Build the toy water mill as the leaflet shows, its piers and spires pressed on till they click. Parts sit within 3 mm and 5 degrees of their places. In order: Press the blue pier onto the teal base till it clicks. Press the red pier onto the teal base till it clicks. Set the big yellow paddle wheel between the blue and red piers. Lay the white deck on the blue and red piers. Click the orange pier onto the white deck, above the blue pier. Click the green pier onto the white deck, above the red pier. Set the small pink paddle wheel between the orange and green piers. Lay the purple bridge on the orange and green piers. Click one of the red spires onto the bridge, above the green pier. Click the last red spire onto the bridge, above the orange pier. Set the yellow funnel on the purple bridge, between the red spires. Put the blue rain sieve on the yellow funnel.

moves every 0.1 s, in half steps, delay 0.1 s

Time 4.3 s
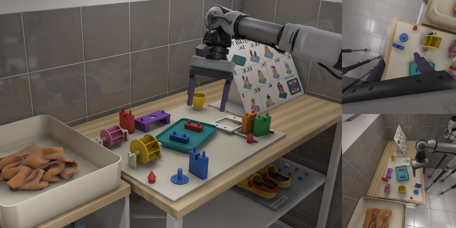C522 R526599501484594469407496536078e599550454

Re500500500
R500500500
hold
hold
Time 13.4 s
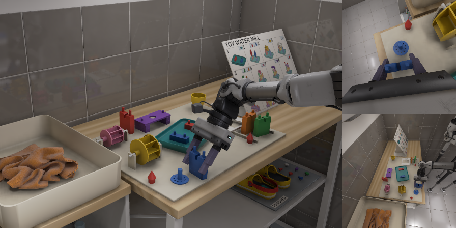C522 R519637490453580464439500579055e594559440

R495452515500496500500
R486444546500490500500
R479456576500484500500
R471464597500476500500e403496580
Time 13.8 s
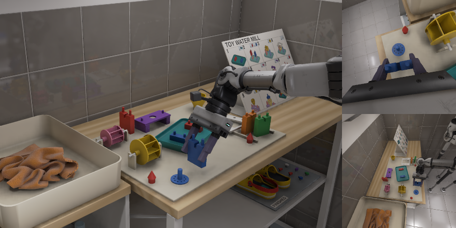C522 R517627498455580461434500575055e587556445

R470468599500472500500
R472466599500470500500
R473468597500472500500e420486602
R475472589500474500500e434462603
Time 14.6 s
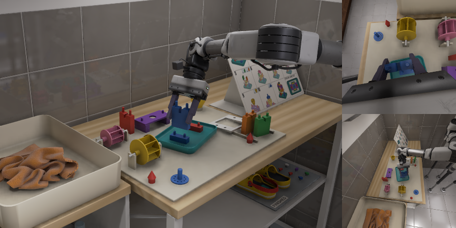C522 R509620529469580449414499551055e562549479

hold
R500500500
R500500500
hold
hold
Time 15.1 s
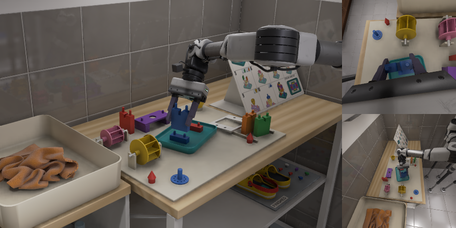C522 R509621529469580449414499550055e562550479

hold
R500506516
R499514530
R497522532500500498500
R498524522
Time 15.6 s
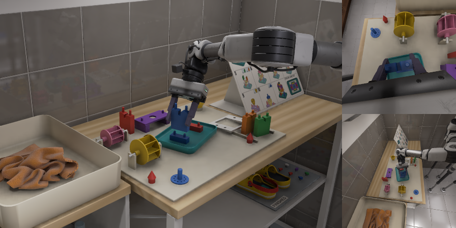C522 R509623534470580449414500550055e560551483

R499518510
R500512504
R500510500
R500512500
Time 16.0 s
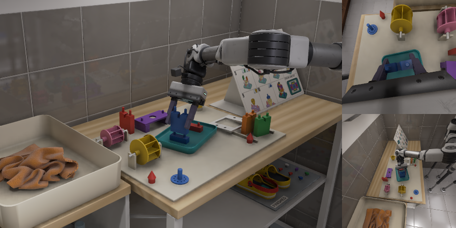C522 R509626535470580449414500550055e559553484

hold
hold
R500500500
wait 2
R500504500
R500510500
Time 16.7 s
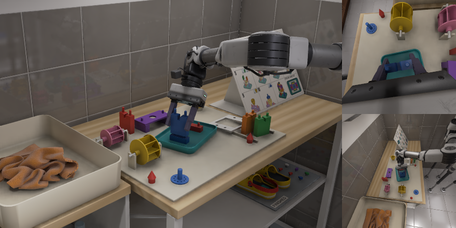C522 R509628535470580449414500550055e559554484

R500514500
R500514500
R500518500
R500524500
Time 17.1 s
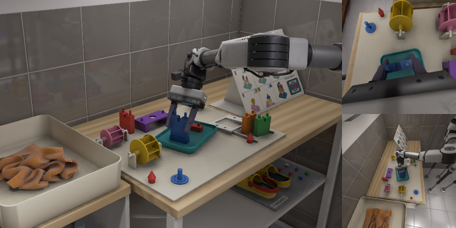C522 R509629535470580449414500550055e559555484

R500530500
R500534500
hold
hold
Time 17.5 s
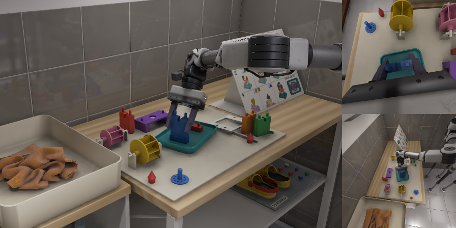C522 R509629535469580448414499550055e559555485

R500524500
R500516500
R500508500
R500502500
R500498500
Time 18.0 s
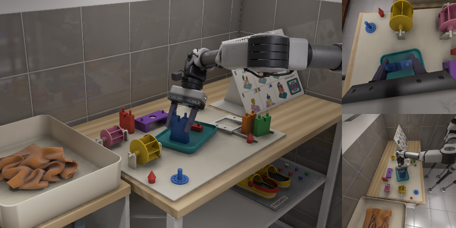C522 R509629535469580448414499550055e559555484

hold
hold
R500498500502500498511
hold
hold
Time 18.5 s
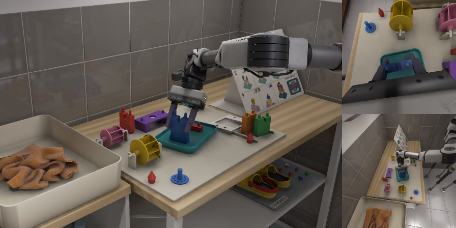C522 R509629535469580449414499550056e559555484

R500498500
hold
hold
R505478510500500500512
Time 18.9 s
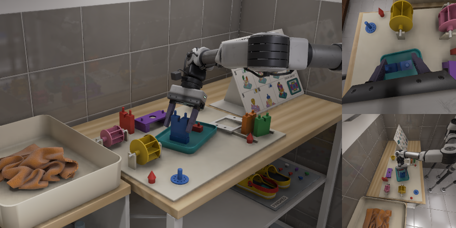C522 R509629535470581449414500550066e559554484

R510454519
R513426529e504434522
R509418535500502500500e505428528
R480434546498506500500e496450545
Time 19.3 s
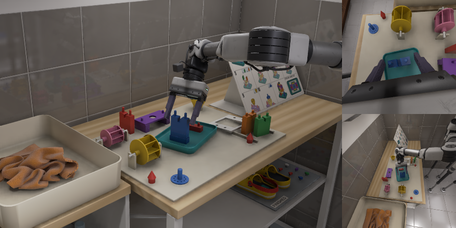C522 R511618539470581449414500551078e560544487

R449466553498508500500e485490556
R421488558496514502500e479508568
R411494557496516502500
R407496553496518502500
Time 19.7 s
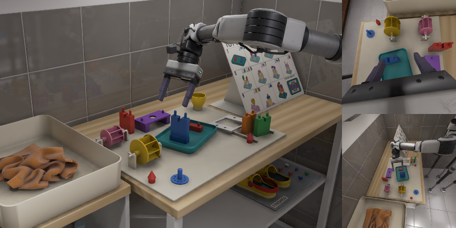C522 R500612550466579450418500557078e557544500

R404498550496518504500
R402502548496518504500
R402508544496518504500
R413520533496516504500
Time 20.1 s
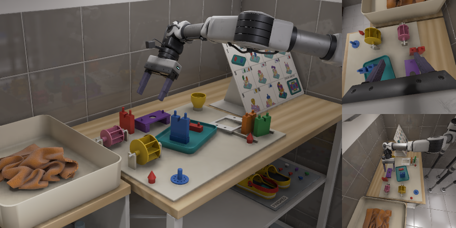C522 R482611560459577452424501566078e554549515

R430532519498512504500
R456534504
R478532496
R493520495
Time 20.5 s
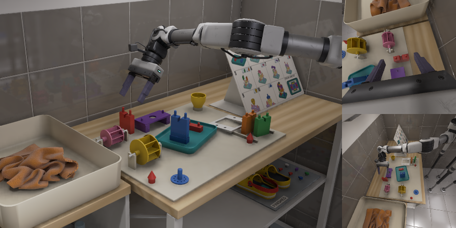C522 R470617564455576454429500570078e554555522

hold
hold
R500500498
hold
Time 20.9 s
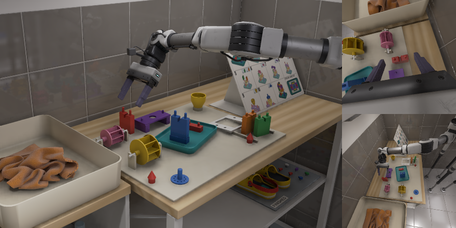C522 R470618563454576454429500570078e554556522

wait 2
R493522493
R486546483498500500500
R484564479
R484566481
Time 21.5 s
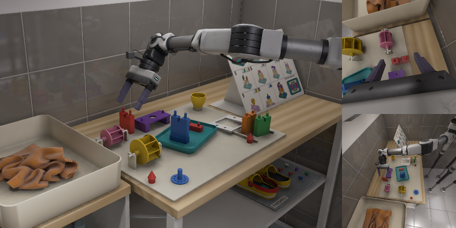C522 R468624561454576453429500570078e553560522

R484558483
R487548487
R491532493
R496520496
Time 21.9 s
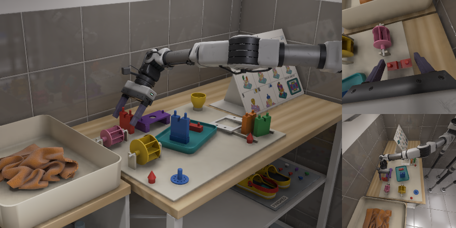C522 R465635558454576453429501570078e553566524

hold
hold
hold
R500500498500500500460
R500500498500500500460
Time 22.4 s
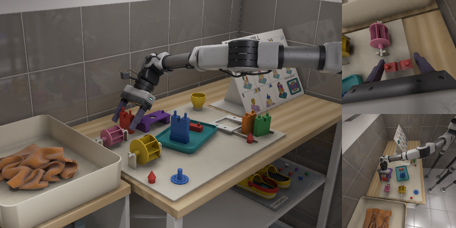C522 R465637558454576453429500571078e553567524

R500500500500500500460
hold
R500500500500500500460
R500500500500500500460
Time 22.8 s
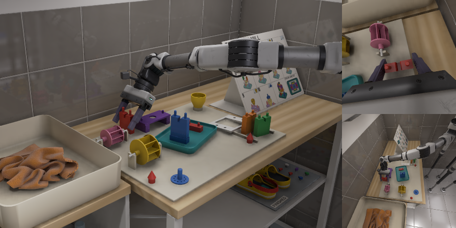C522 R465637558454576453429500571056e553567523

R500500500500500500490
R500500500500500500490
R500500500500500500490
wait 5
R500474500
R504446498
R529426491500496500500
